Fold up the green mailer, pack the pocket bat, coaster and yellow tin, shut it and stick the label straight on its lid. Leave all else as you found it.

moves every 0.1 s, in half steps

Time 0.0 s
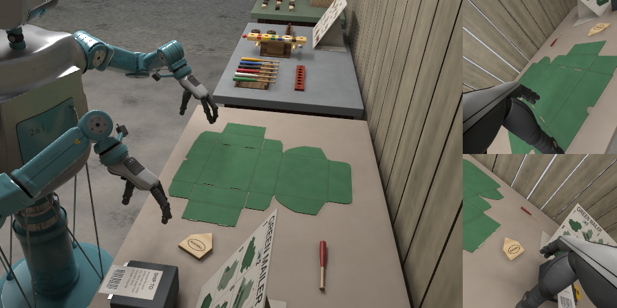C532 R455660442500600500590500455096t515488623i521606624m504606625e380635407 L475663569500600500410500545096t515512623i521394624m504394625e414645633

hold
B504502503
B513508511
B526515522
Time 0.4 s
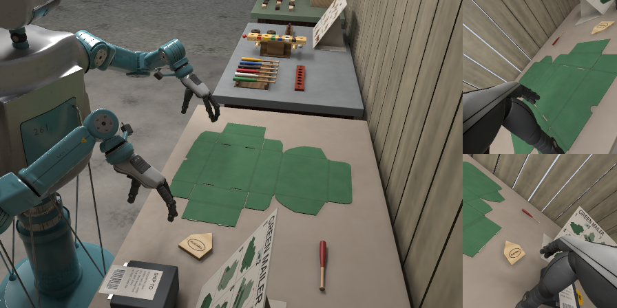C532 R460660444500600500590500457096t515488623i521606624m504606625e384635408 L478663572501600500410500543096t515512623i521394624m504394625e416645635

B537522532
B545527539
B549530543
B550531544
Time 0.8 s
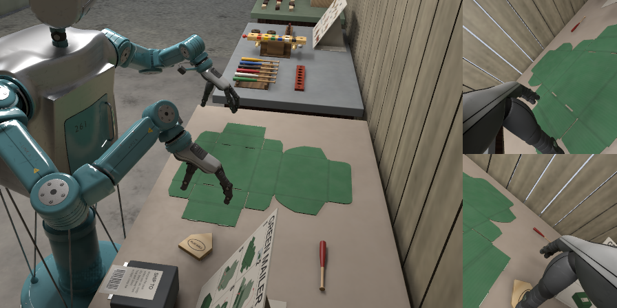C532 R493660462500600500595500469096t515488623i521606624m504606625e419635415 L495663591500600500405500531096t515512623i521394624m504394625e424645644

B547529541
B540524535
B530518526
B518511516
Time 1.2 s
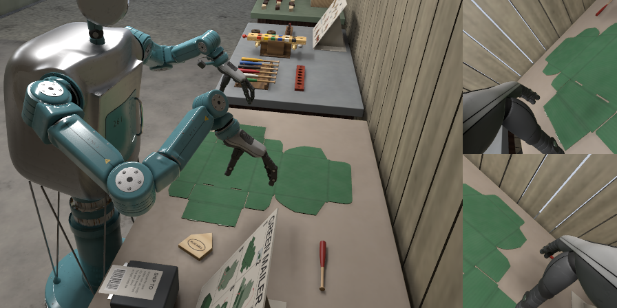C532 R518660479500600500598500478096t515488623i521606624m504606625e452635427 L508664607500600500402500522096t515512623i521394624m504394625e432645655

hold
hold
hold
hold
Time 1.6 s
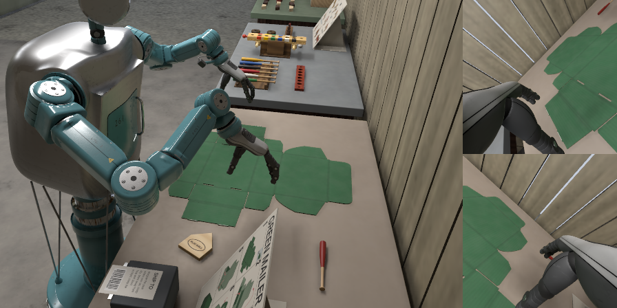C532 R518660480500600500598500478096t515488623i521606624m504606625e454635428 L507663608500600500402500522096t515512623i521394624m504394625e433645656

hold
hold
hold
R500492500e498504506 L500494500
R500478500e494504516 L500478500e500486497
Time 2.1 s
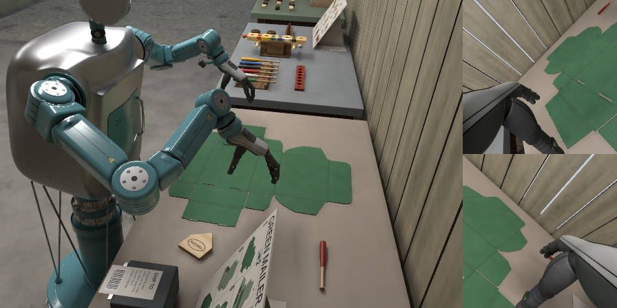C532 R518659480500600500598500479096t515488623i521606624m504606625e454636428 L508663608500600500402500522096t515512623i521394624m504394625e433644656

R497460500e489494525 L497460500e500470497
R497448500e487484528 L497448500e500456500
R500442500498500499500e488476529 L499444502e503448503
R500446500e489474525 L500448500500500500500e502448504
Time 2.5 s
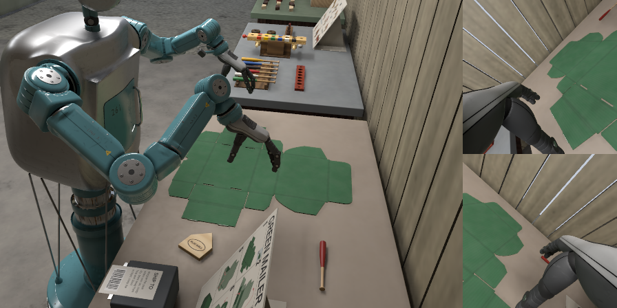C532 R518649480500600500598500479096t515488623i521606624m504606625e452632434 L507653608500600500402500522096t515512623i521394624m504394625e433636656

R500456500e489474522 L501456498e500452503
R500462500e489476522 L501460498e499456502
R503466500e488480524 L502464501e497458500
R502478501502500501500e484486526 L502476501e493464499
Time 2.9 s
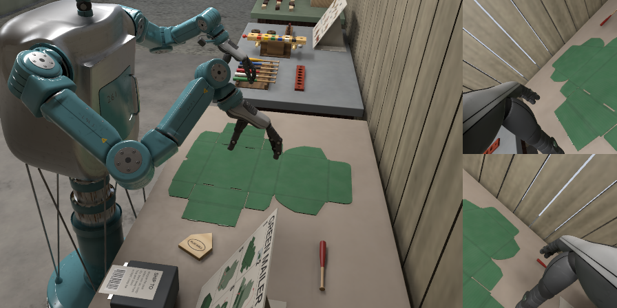C532 R518640480500600500598499479096t515488623i521606624m504606625e450627439 L507644608500600500402500522096t515512623i521394624m504394625e433626656

Re488500521
R500500500
R501504498
hold
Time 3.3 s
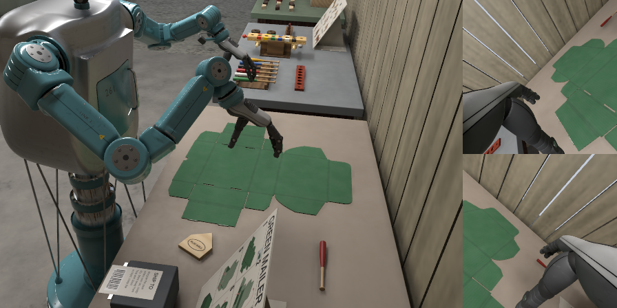C532 R518639480500600500598500479096t515488623i521606624m504606625e448628441 L508643608500600500402500521096t515512623i521394624m504394625e432624656

hold
hold
Rt500498500i500503499m500501500
Rt500492496i500510495m500506497
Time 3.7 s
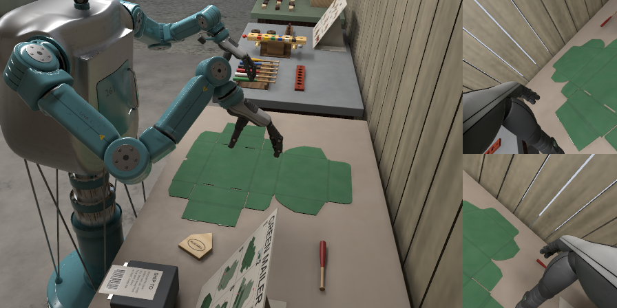C532 R518639480500600500598500479096t515487623i521606624m504606625e448627441 L508643608500600500402500521096t515512623i521394624m504394625e432624656

Rt499484491i500520488m500514491
Rt501480486i500519486m500517488
Rt500483487i500517486m500517487
Ri500508491m500512490
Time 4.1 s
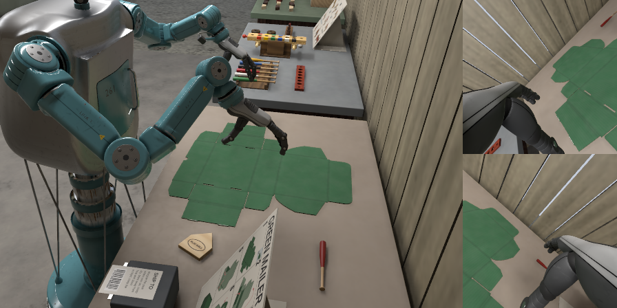C532 R518639480500600500598500479096t515468611i521625613m504623614e448627441 L508643608500600500402500521096t515512623i521394624m504394625e432624656

Rt497496496i500505494m500507494
Rt500498498
Ri500501499
Lm500503500
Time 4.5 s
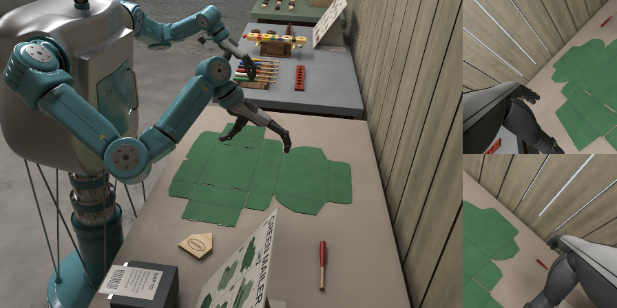C532 R518639480500600500598500479096t515464606i521630607m504630608e448627441 L508643608500600500402500521096t515512623i521394624m504394625e432624656

Li498500500m500520498
Li496500500m500547483
Li495500500m502557459
Li496500500m502542453
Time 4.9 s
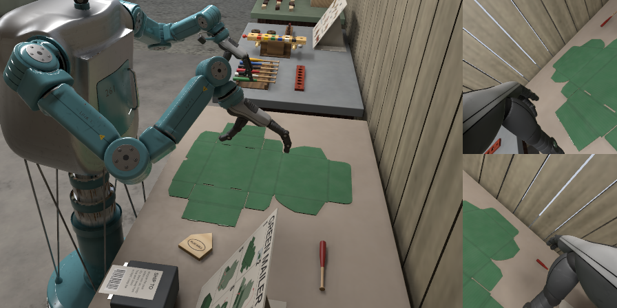C532 R518639480500600500598500479096t515464606i521630607m504630608e448627441 L508643608500600500402500521076t515512623i517394624m505448599e432624656

Lm502518465
hold
hold
R498514522500484500500 L495522478t500499500i499505501
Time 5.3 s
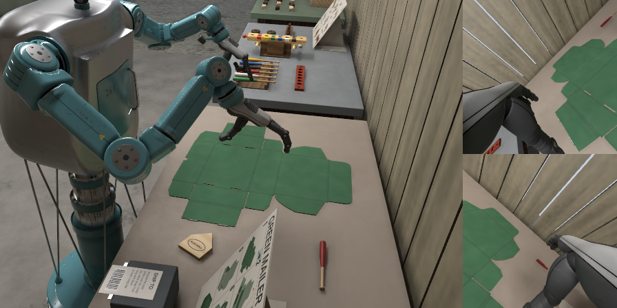C532 R518639480500600500598500480096t515464606i521630607m504630608e448627441 L508643608501600500402501521072t515512623i516395624m506457575e432624656

R497528544500468500500 L490546455500500497500t500494501i500511501
R495540559500458500500 L486564439t500488501i500516499
R494542566500454500500 L484572432498500496500t500486500i500514494
R493546570500450500500 L482576428498500496500t500487496i500513487
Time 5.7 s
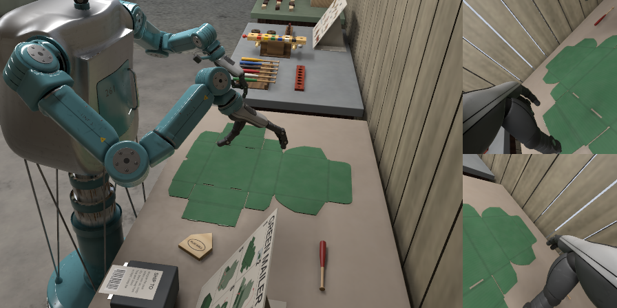C532 R517648493500600500599500511096t515464606i521630607m504630608e447631443 L505657595503600500402503521049t515499624i515413622m506457575e432630653

R495546571501450498500 L482576428498500496500t500488489i501512484
R493546570501450498500 L482574428500500494500t501487483i500504492
R493546570500450500500 L481574429500500494500t500492487i500503494
R493546570500450500500 L471568429498500496500t500495492i500501498
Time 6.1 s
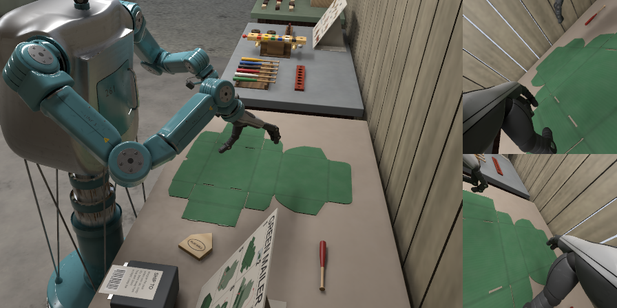C532 R516658508500600499589500546096t515464606i521630607m504630608e447634447 L501673580506600499402506521031t516485608i516422609m506457575e430642643

R493546570502450501500 L458560428498500496500t499498500i500502499m500500499
R493546570503450500500 L440544431498500496500t500492499i501508497m500500497
R495544569501450498500 L423528436500500494500t500498499i500502499m500500499
R495546569501450498500 L414514444500500494500t500500498i500499499m500500501
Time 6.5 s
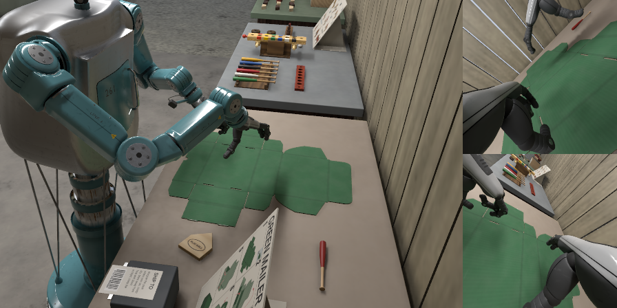C532 R515667522500600500567500575096t515464606i521630607m504630608e449634454 L487681565509600498403510521024t516481607i517427607m506457573e421652632

R495546569500450500500 L412508447i499496501
R495548569500450500500 L416512451500500497500m500500501
R493550567500452500500 L427522457500500497500
R495558553501462498500e515486547 L457540474
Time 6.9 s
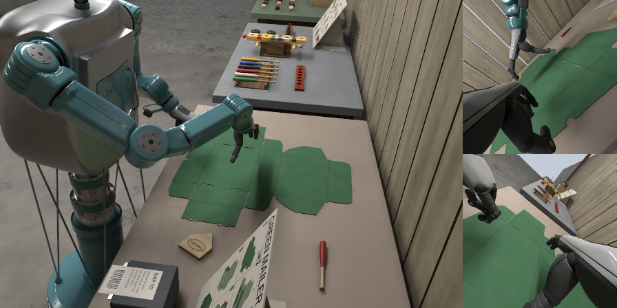C532 R514678537500600500537500593096t515464606i521630607m504630608e453633466 L471684556512599498403512521028t516483607i516423607m506457575e408655625

R497564534501476498500e513486532 L485550490
R500562513500488500500e509492518 L498538499
R500550503e504496511
R500534500e500496506
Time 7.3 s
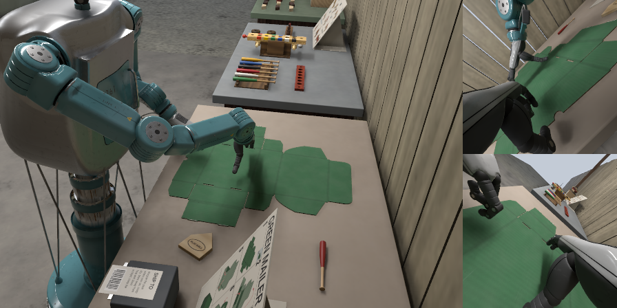C532 R514690539500600500529500596096t515464606i521630607m504630608e455631471 L470690555512599498403512521028t516483607i516423607m506457575e405655625

R500518500e502496501
hold
R501502498
hold
hold
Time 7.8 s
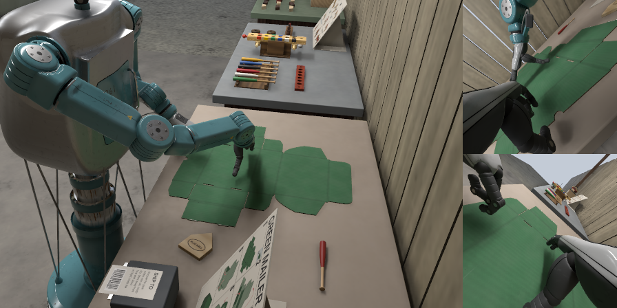C532 R514691539500600500529500596096t515464606i521630607m504630608e455630472 L470690555512599498403512521028t516483607i516423607m506457575e405655625

hold
R500504500
R500508500
R500510500e501494498
R500510500e504490498
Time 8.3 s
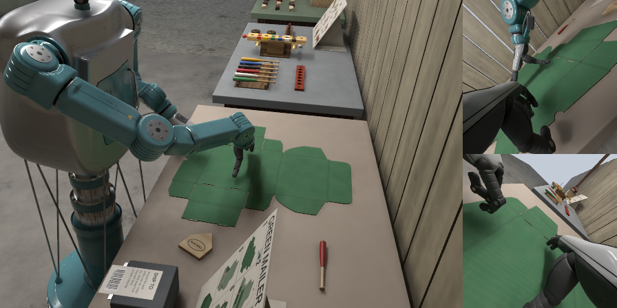C532 R514692540500600500529500596096t515464606i521630607m504630608e455630472 L470690555512599498403512521028t516483607i516423607m506457575e405655625

R500510500e503492500
R499510502e500496500
R500508500e501498498
R501508498e503496500
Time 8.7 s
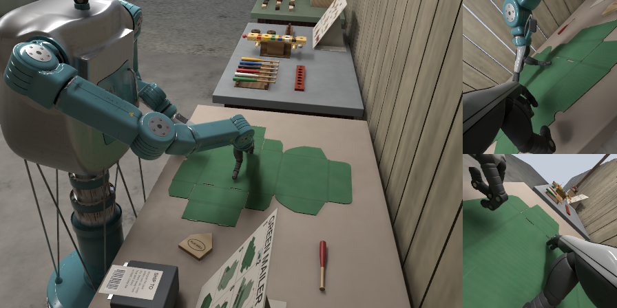C532 R514694540500600500529500596096t515464606i521630607m504630608e456629472 L470690555512599498403512521028t516483607i516423607m506457575e405655625

R501510498e502496501
R500510500e500496503
R498512499e500496503
R498514499e502498504
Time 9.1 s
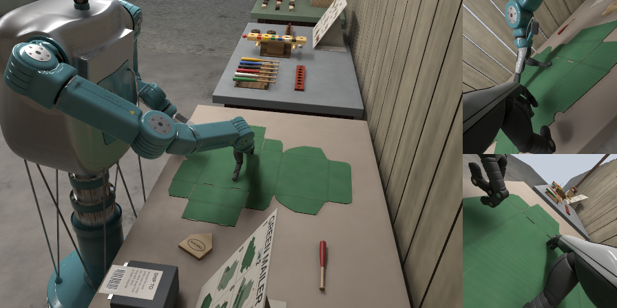C532 R514695540500600501529499596096t515463606i521630607m504631607e456628472 L470690555512599498403512521028t516483607i516423607m506457575e405655625

R500500500e498502499
R498498499e498504499
Rm500499501
R498502499500500500500
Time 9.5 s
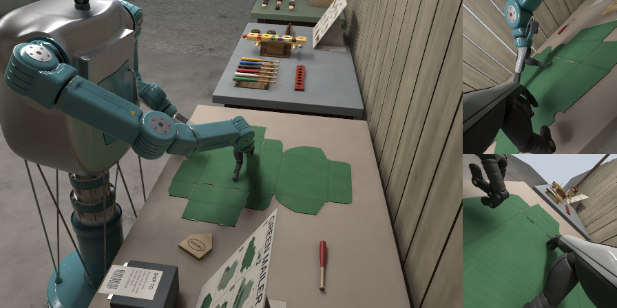C532 R514695539500600500529500596096t515463606i521630607m504631608e456628472 L470690555512599498403512521028t516483607i516423607m506457575e405655625

hold
hold
R498504499
R498514496
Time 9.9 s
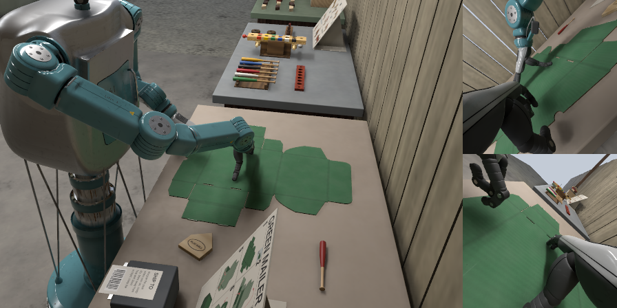C532 R514695539500600501529499596096t515463606i521630607m504631607e456628472 L470690555512599498403512521028t516483607i516423607m506457575e405655625

R497524495m501499501
R496530492497500500500t500501500
R495536491m500498503
R495536491
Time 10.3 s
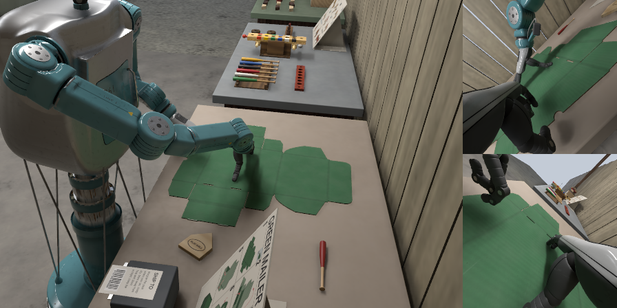C532 R514696539502600502529498596096t515463605i521630607m504632606e456629472 L470690555512599498403512521028t516483607i516423607m506457575e405655625

R495536491t500502502
Rm500497504
Rt501502503m500496505
hold
Rt501503503
Rt500503504m499494506
R495538491m499493506 L506516500
L510534498
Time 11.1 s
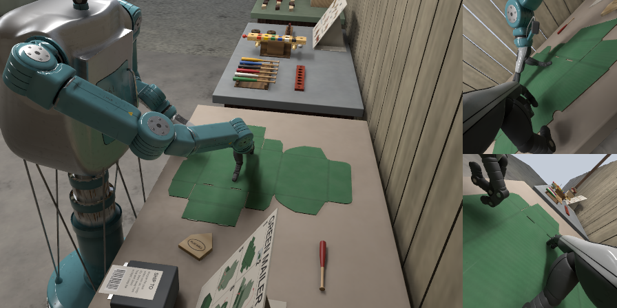C532 R514696539502600502529498596096t516463605i521630607m505633607e456629472 L470692555512599498403512521028t516483607i516423607m506457575e405655625

Rt500504504m499492506 L518530497
L522512495
R493538489i499499501m499491507 L518502497
Rt499505505
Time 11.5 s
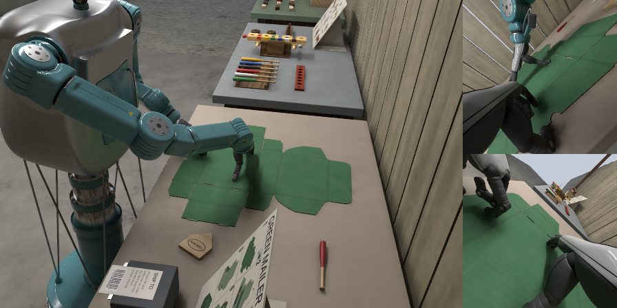C532 R514696539502600502529498596096t516463605i521630607m504633607e456629472 L473695554512599498403512521028t516483607i516423607m506457575e407656624

Rm499490507
hold
Ri500499500m499489507
hold
Rt499505505m499488507
L504504501t501500500
L507504501
Rm499487507
hold
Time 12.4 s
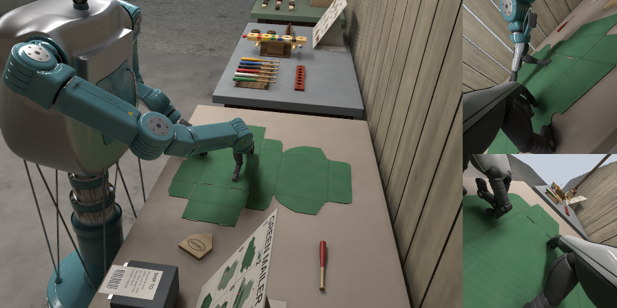C532 R514696539502600502529498596096t515463605i521629607m504633607e456629472 L473695555511599498403512521028t516483607i516423607m506457575e407656624

Rm500486507
Ri500501500
L508504499
Rm500485508 L515506497
L521506497
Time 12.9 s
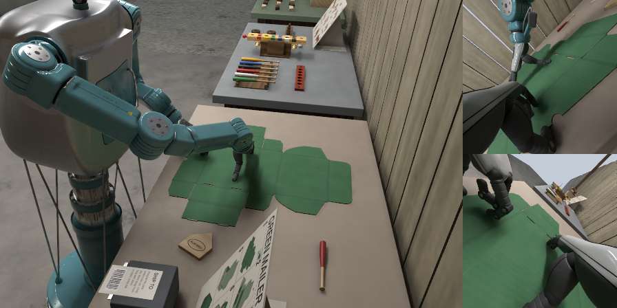C532 R514696539502600502529498596096t515463605i521630607m503632607e456629472 L474695554511599498403511521029t516484607i516423607m506457575e408656624

L521506497t500499500
Ri501499500m501484508 L518506497
hold
Rt502505505m502483508 L513504500t499497499
Rt503505505m503483508 L516498500
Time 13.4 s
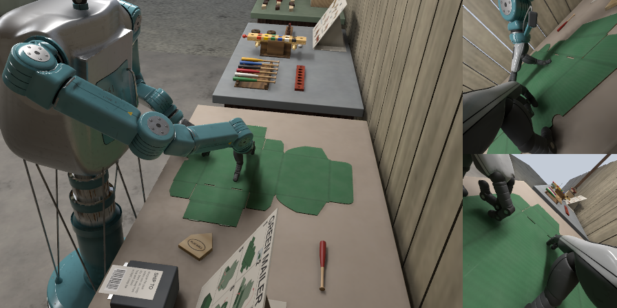C532 R514696539503600502529498596096t513463605i521630607m502632607e456629472 L475695554511599498403511521030t516485607i516423607m506457575e409657623

L516490500
Rt504505505m503483509 L517482499t499496499
Rm504482509 L518478497t499495498
Rt505505505 L521476497
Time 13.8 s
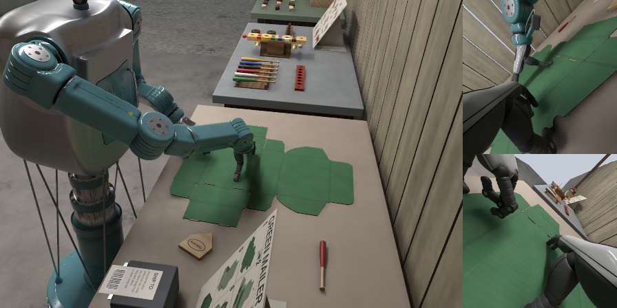C532 R515696539503600502530498595096t513463605i522629607m502632607e456629472 L476692554511599498403511521031t516486608i516423607m506457575e410657623

R489538491m505482509 L524472496t499494497
L524472496t499494496
Rt506505505m505482509 L525472495t499493496
Rt507505505m506482509 L528472495t499493495
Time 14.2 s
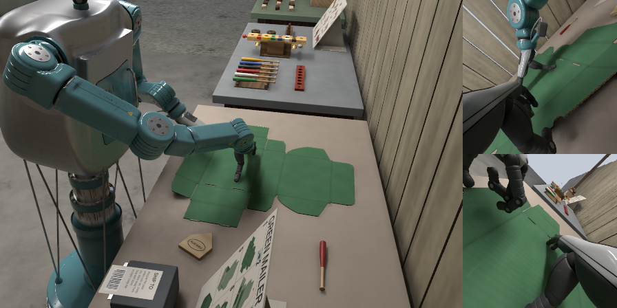C532 R515696539503600502530497595096t512463605i522629607m502631608e456629472 L478687553511599498403511521031t516485608i516423607m506457575e412658621

L527476496t499493495
R487540494t509505504m507482508 Lt499493495
R485542496t510505504
Rm507482508
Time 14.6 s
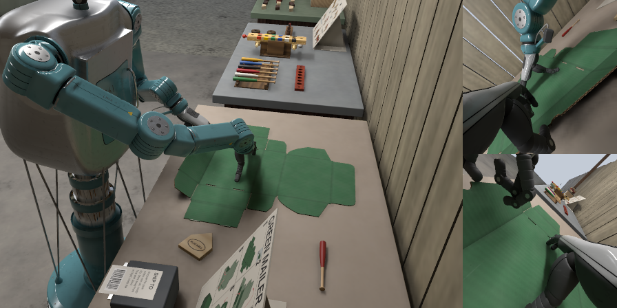C532 R515696539503600502530497595096t512463605i522629607m502630608e456629472 L479684553511599498403511521026t516481606i516423607m506457575e414659620

Rt511505505m508482508
L517502499t500498498
Rt511506504m508482508 L527494496500508497500
Rt512506504m508482508 L538486492498516499500t500499498
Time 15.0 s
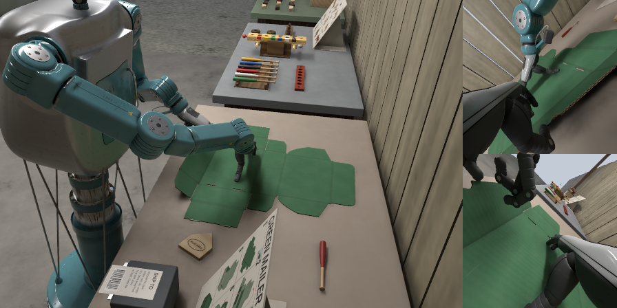C532 R515696539503600502530497595096t513463605i522629607m503630608e456629472 L480683553511599498403511523026t516481606i516423607m506457575e415659620

Rm508482508 L546484492498524499500
L549490491500528497500t500499499
Rt513506504m507483508 L549500491500532497500
Rm506484508 L548508493498538499500t499500499
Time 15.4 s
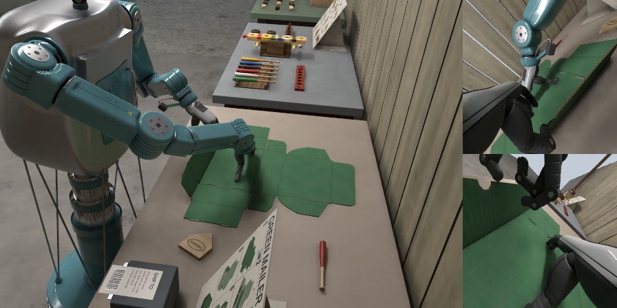C532 R515696539503600502529497596096t513463605i522629607m506628608e456629472 L486677551511599495410512541026t517480605i516423607m506457575e426657624

Rt514506504m505485508 L545516496501546496500
L544522500503554490500t498503500
Rt514506503m503487507 L539526507500560484500t498505501
Ri499500500 L534530510495564481500t498507502
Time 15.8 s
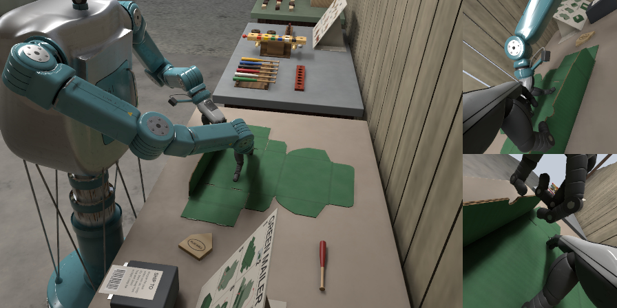C532 R515696539503600503529496596096t518463605i522629607m508627609e456629472 L494676549515599491432517571021t516476604i516423607m506457575e438648634

Rm502488507 L528532513490566478500t498510502
Rt506506503m501489507 L526520509484566476500t499508501
R488542490t504506503m501490507 L524512512485558480500e558410546
R488540493t503506503m500490507 L521514515489548488500t498503500e558424528
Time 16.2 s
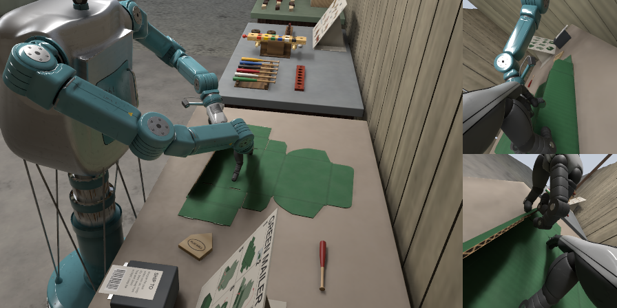C532 R515695539503600503529497596096t520463605i522629607m509628609e456629472 L497680550521595476473530592030t516485607i516423607m506457575e447632645

Rt502505503m500491507 L519516518492542491500
Rm499491506 L517518514495538493500t498501499
Rt502504502m499491506 L518518510497534497500
Rt501504502m498492506 L515518507497526500500t498500499
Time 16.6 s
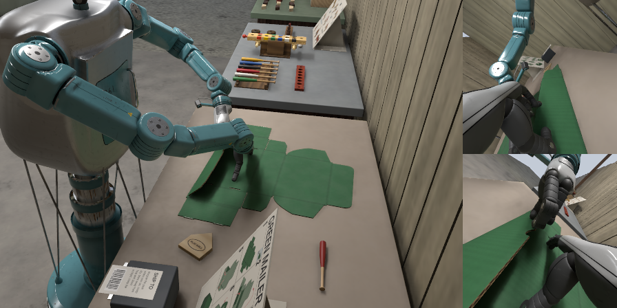C532 R514695539503600503529497596096t519464606i521629607m508628609e456629472 L499683552517593467500533594030t516485607i516423607m506457575e453627646

Rt501504502m498493505 L513516506497518500500t498500499
Rt501504502m497493505 L510506506502500501500
Rt501503501 L506492505507478504500
Rt501503501m498494505 L499478504510464506500
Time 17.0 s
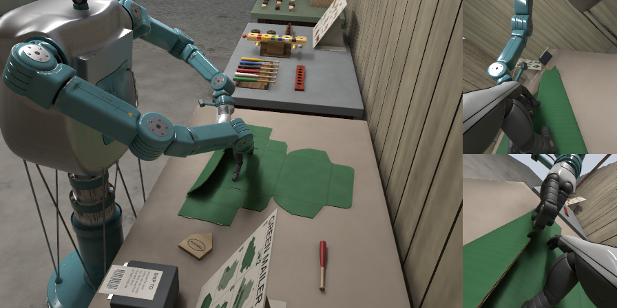C532 R514695539502600503529497596096t517464606i521629607m505628609e456629471 L500683553516594469499531595028t516483607i516423607m506457575e454626646

Rt500503501 L492468504512460507500e486482520
Rm497495504 L488466508511458509500e472502515
L488468521511452512500t500500499
Rt501502501m498496504 L485470537510450513500
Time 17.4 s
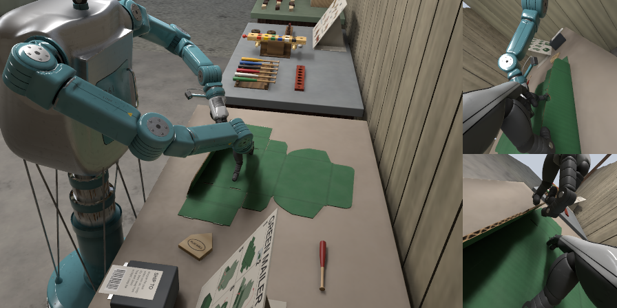C532 R514696539502600503529497596096t515464605i521629607m504628609e456629471 L497676556517597483468522592029t515484607i516423607m506457575e449624650

Rt501502501m498496504 L481474557508450515500t501499499
L478482576503452515500
Rm498497504 L480494595498456512500t501500500
Rt500502501 L483502598496464507500
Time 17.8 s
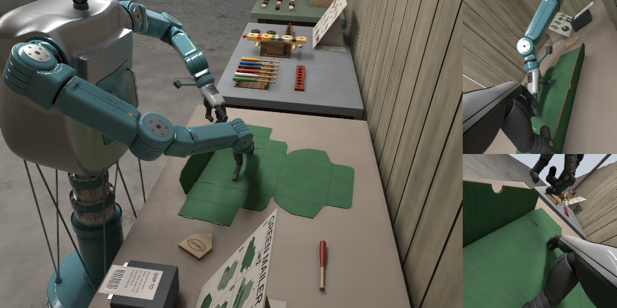C532 R514696539502600503529497596096t515463605i521629607m504628609e456629471 L492672572513599491437515576028t516483606i516423607m506457575e440613659

Rm498498504 L488504586496472505500
L491504563495480503500
L495504537
Rm498499504 L499504520499494502500
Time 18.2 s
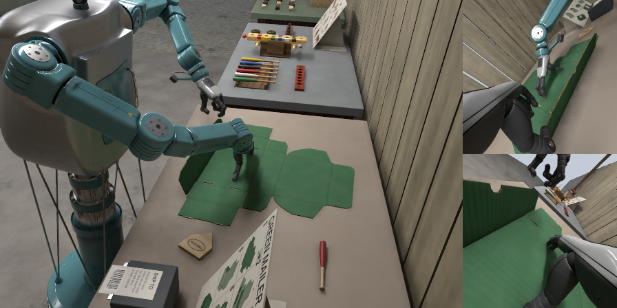C532 R514696539502600503529497596096t515463605i521629607m504629609e456629471 L489672585512599490427516566028t516483607i516423607m506457575e439591663

hold
hold
Rt501502501m499497504
hold
Rm499496503 L504504501
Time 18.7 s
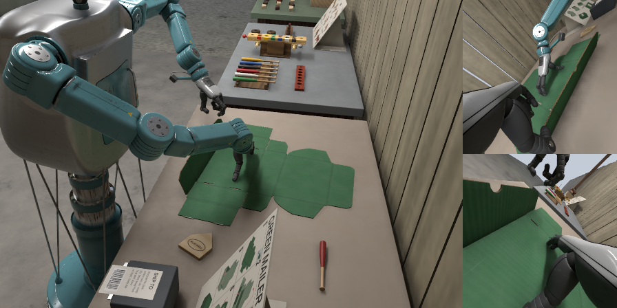C532 R514696539502600502529497596096t515463605i521629607m504631608e456629472 L489672586512599490426516565028t516483607i516423607m506457575e439590663

L510526503497502497500
L518554507494506495500
L526570506492512494500
L532572506494516492500
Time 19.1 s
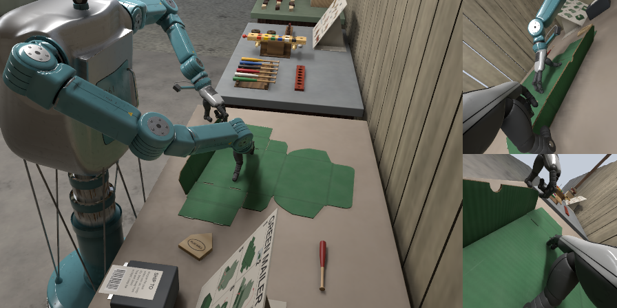C532 R514696540502600502529497596096t515463605i521629607m503631607e456629472 L492682587515598485430521568028t516483607i516423607m506457575e437599663

Rm500496504 L531546500498520493500
L528516495503520497500
Rm500495505 L525496492504520498500
L522492492503520500500
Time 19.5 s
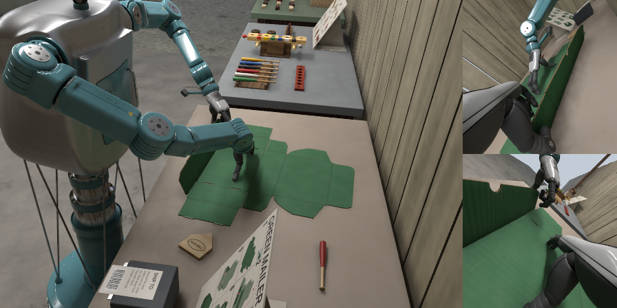C532 R514696539502600502529497596096t515463605i521629607m504631607e456629472 L497686586516597484442523578028t516483607i516423607m506457575e440605661

L521492494504522498500
L519492490504522498500
L516494487504524498500
L514494486504524498500
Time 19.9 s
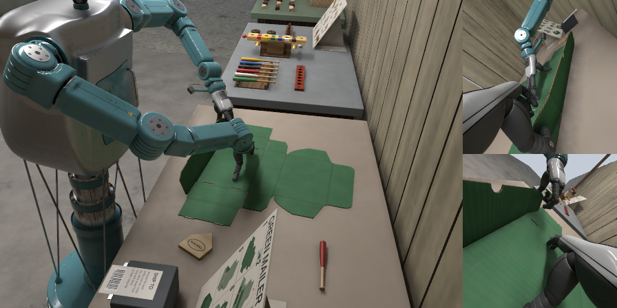C532 R514696540502600502529497596096t515463605i521629607m504631607e456629472 L500684584515598484455521587029t516484607i516423607m506457575e446602659

Rm500494505 L512492479505530497500
Rt502502501 L513490472507540495500
L511486465505544494500
L507488461505546494500
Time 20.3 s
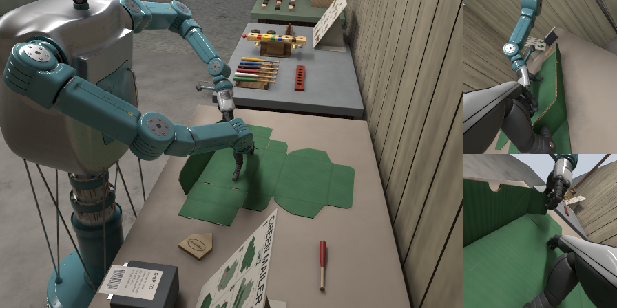C532 R514696540502600502529497596096t515463605i521629607m504631607e456629472 L502681578515598484482519597029t516484607i516423607m506457575e451604657

L499492460505546494500t500499499
L497494461505544494500
Rm500493506 L491498458505544494500
L486500454504542495500
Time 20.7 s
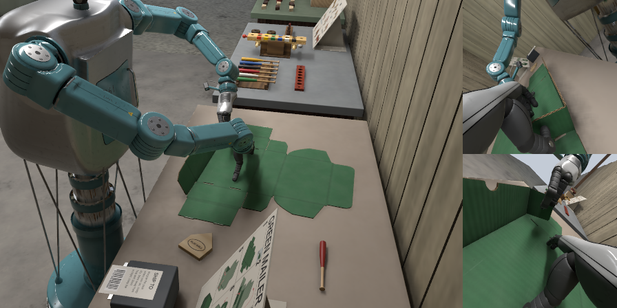C532 R514696540502600502529497596096t515463605i521629607m504631607e456629472 L500680570514597483515515598028t516483607i516423607m506457575e457609652

L477504449503532500500
L467510449503520505500
L458518454505510509500t501499500
L453522463504504511500
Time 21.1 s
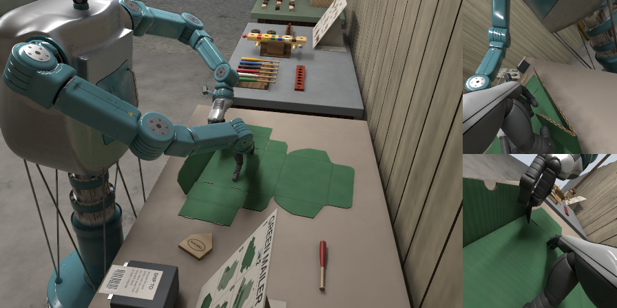C532 R514696540502600502529497596096t515463605i521629607m504631608e456629472 L492682560508598484528513595028t516483607i516423607m506457574e462613647

L476502488
Rt501502502 L511472515499500504500
L530444539
Rm500492506 L527430554500498503500t500501500
